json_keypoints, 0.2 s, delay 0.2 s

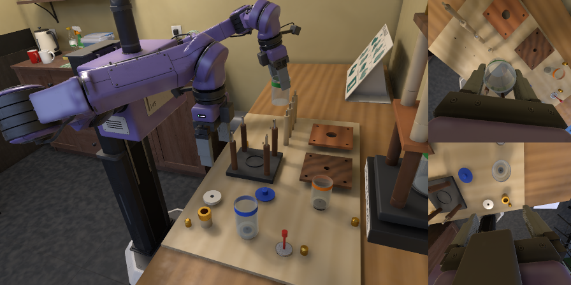R 447 -268 263, 0 0 -100, 0 -100 0, 94. L 517 107 285, 20 15 -97, 58 -81 0, 57. Base. Camera 696 -769 627, -38 76 -53, 92 39 -10
{"right": {"points": [447.3, -268.2, 383.4, 447.2, -211.2, 263.4, 447.4, -325.2, 263.4]}, "left": {"points": [492.9, 88.8, 400.7, 540.0, 75.5, 284.5, 494.9, 138.2, 284.8]}, "base": [0.0, 0.0, 0.000]}

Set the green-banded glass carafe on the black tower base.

{"right": {"points": [447.0, -268.6, 383.4, 447.0, -211.5, 263.5, 447.1, -325.5, 263.4]}, "left": {"points": [443.4, -6.4, 370.2, 490.2, -10.3, 254.0, 439.9, 41.4, 254.4]}}
